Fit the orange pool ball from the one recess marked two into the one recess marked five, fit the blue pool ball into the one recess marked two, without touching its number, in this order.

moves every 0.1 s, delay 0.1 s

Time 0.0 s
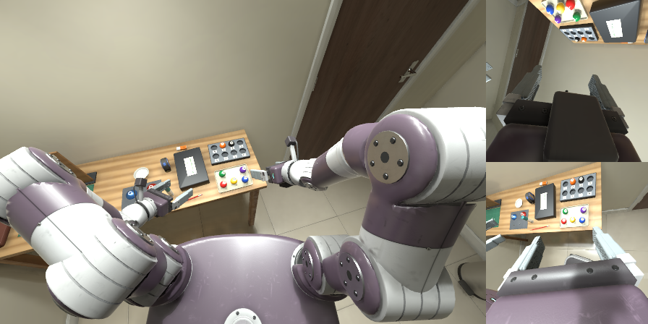C555 R518642341457574552588520544094e545537279 L440657332542550576410513541094e423560282

hold
B505501500
B517503500
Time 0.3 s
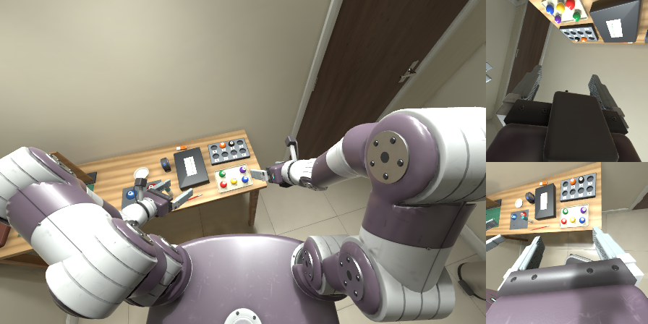C555 R518642341457574552588520544094e545537279 L440657332542550576410513541094e423560282

R500500502 L500500502 B532507500
B544509501
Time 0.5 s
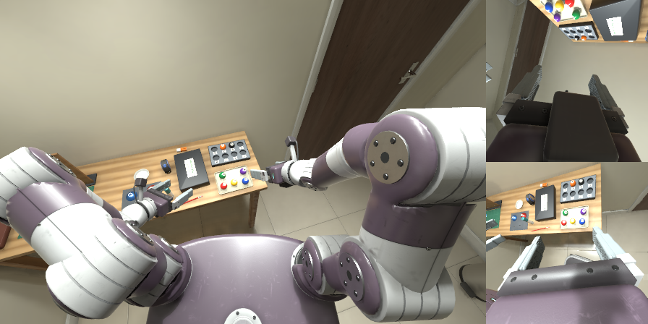C554 R518641342457573553588520544094e544537283 L440656333542549577410512541094e422560286

B551510501
B549510500
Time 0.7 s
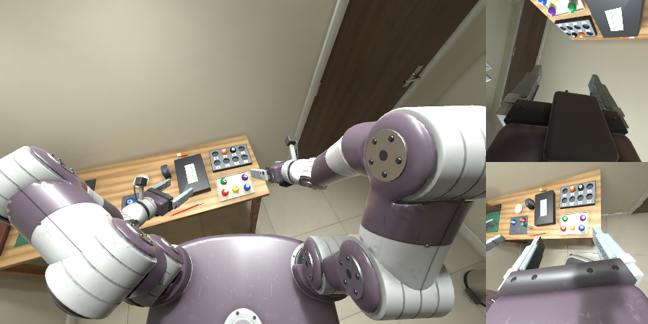C555 R518642342457573552588520544094e545537279 L440657333542549576410513541094e423560282

B542509500
B529506500
